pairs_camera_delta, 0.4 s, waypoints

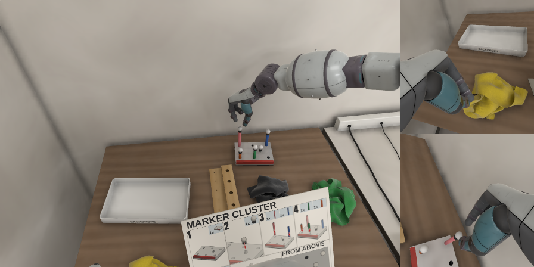R 166 -56 1189, 10 76 64, -71 -40 58, 14, tips 21 34 153, 23 83 155, 8 55 92. L -218 423 759, 41 60 69, 55 44 -71, 0, tips 13 -51 152, 27 -55 152, 6 -65 157. Base. Camera 931, -6 -74 -66

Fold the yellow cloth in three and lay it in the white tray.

R: position x=+0 y=+0 z=+0 grip=+1 thumb thumb_x=+0 thumb_y=+0 thumb_z=+0 index index_x=+1 index_y=+0 index_z=+0 middle middle_x=+0 middle_y=+0 middle_z=+0 | L: position x=-9 y=-42 z=-24 rotation rx=+1.0 ry=+0.6 rz=+2.6 thumb thumb_x=+11 thumb_y=-21 thumb_z=-8 index index_x=+1 index_y=+10 index_z=-4 middle middle_x=+0 middle_y=+11 middle_z=-6 | base forward=+0 left=+0 turn_left=+0.0
